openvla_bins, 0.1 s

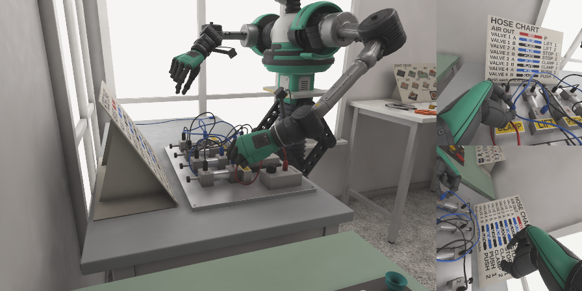R -119 -179 956, -37 90 24, -35 10 -93, 14, tips 15 26 125, 15 68 125, 6 43 74, -10 40 66, -22 39 59. L 46 30 811, -35 44 82, 89 -11 44, 0, tips 16 -37 124, 16 -59 125, 7 -45 63, -10 -43 56, -22 -42 51. Base. Camera 365, 0 -95 -31

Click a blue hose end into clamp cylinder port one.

128 128 128 128 128 128 38 128 128 128 128 128 128 128 128 128 128 128 128 128 128 128 128 129 128 128 128 128 0 128 128 128 128 128 128 128 128 128 128 128 128 128 128 128 128 128 128
